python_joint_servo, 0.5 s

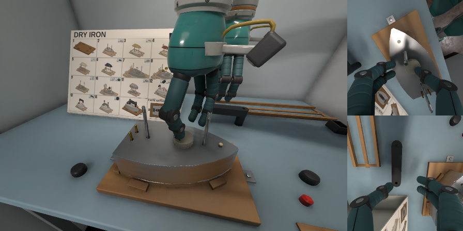R joints 112 60 -106 101 -74 66 72, 476 -180 117, 0 1 -100, -97 25 0, 49, tips 0 -33 145, 12 32 147, -12 33 147. L joints 107 26 -87 101 -84 77 -132, 358 -64 104, 0 1 -100, -67 74 1, 39, tips 0 29 145, 12 -27 146, -12 -28 147. Torso joints 472. Base. Head -8 32. Camera 196 -12 225, 84 -12 -53, -14 -99 0
right.servo_j([1.950, 1.043, -1.843, 1.759, -1.288, 1.154, 1.250])
right.gripper.move(0.049)
right.move_thumb(0.000, -0.033, 0.145)
right.move_index(0.012, 0.032, 0.147)
right.move_middle(-0.012, 0.033, 0.147)
left.servo_j([1.874, 0.449, -1.514, 1.764, -1.472, 1.343, -2.296])
left.gripper.move(0.039)
left.move_thumb(0.000, 0.029, 0.145)
left.move_index(0.012, -0.027, 0.146)
left.move_middle(-0.012, -0.028, 0.147)
torso.move(0.472)
base.move(0.000, 0.000, 0.000)
head.move(-0.139, 0.557)

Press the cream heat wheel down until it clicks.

right.move_thumb(0.000, -0.034, 0.145)
right.move_middle(-0.012, 0.032, 0.146)
left.servo_j([1.873, 0.425, -1.513, 1.715, -1.471, 1.346, -2.321])
left.move_index(0.012, -0.028, 0.146)
head.move(-0.141, 0.556)
